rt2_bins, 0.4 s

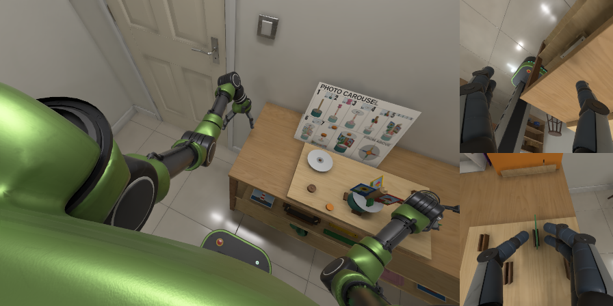R 550 -598 115, -1 -71 -71, -100 0 1, 23, tips 0 -21 145, 12 20 147, -12 20 147. L 638 251 98, -30 -2 -95, 53 -84 -15, 126, tips 0 75 145, 12 -74 147, -12 -74 147. Base. Camera 94 28 870, 44 22 -87, 44 -90 0

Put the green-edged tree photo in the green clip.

0 128 122 120 128 128 128 208 128 128 128 128 128 128 128 128 128 128 128 128 128 128 128 0 128 128 128 128 128 128 128 128 128 128 128 128
